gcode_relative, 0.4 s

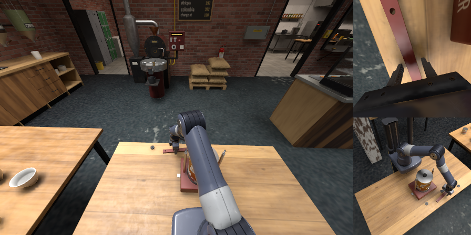R 575 182 17, 0 -1 -100, -99 -13 0, 50. Base. Camera 27 157 814, 76 2 -64, 3 -100 0

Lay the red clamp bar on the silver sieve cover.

G91 G1 X-0.2 Y0.2 Z-0.2 A0.2 B0.1 C0.0 S10.0
